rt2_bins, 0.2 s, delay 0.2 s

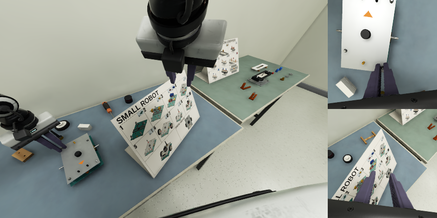R 416 -122 1203, 50 -29 -82, -51 -86 0, 36. L 450 385 910, 0 0 -100, -72 70 0, 8. Base. Camera 149 -16 1371, 68 -14 -72, -20 -98 0

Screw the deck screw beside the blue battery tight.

0 128 128 128 128 128 128 183 128 128 128 128 128 128 210 128 128 128
